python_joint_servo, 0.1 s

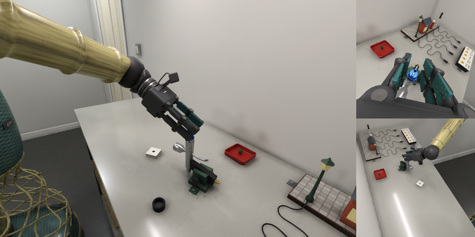R joints 138 47 39 112 -121 -76 -74, 818 -403 1019, 61 -53 -59, -66 -75 0, 31. Torso joints 503. Camera 655 -761 1225, 30 86 -42, 95 -32 1
arm.servo_j([2.416, 0.816, 0.681, 1.959, -2.103, -1.326, -1.300])
arm.gripper.move(0.031)
torso.move(0.503)

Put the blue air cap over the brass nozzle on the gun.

arm.servo_j([2.416, 0.817, 0.681, 1.958, -2.102, -1.325, -1.300])
arm.gripper.move(0.036)
